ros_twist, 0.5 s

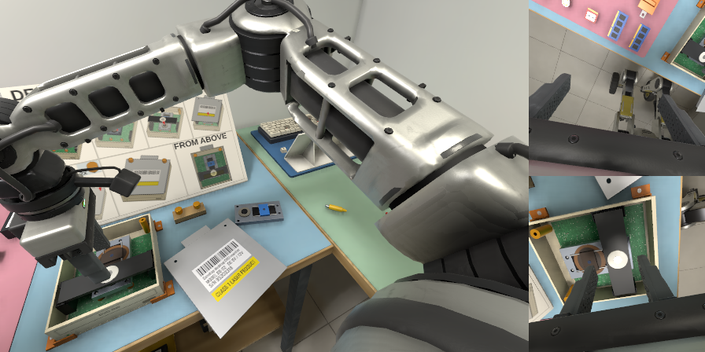R 418 14 80, 0 0 -100, -98 19 0, 51. L 371 253 256, 0 0 -100, 0 -100 0, 110. Head -40 38. Camera 106 -55 393, 60 -51 -62, -64 -77 0

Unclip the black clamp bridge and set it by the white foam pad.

right_twist: {linear: {x: 0.002, y: 0.007, z: -0.026}, angular: {x: 0.01, y: -0.01, z: -0.04}}
right_gripper: {position: 0.051}
left_twist: {linear: {x: 0.000, y: 0.000, z: 0.000}, angular: {x: 0.00, y: 0.00, z: 0.00}}
left_gripper: {position: 0.110}
head: {pan: 0.00, tilt: 0.00}
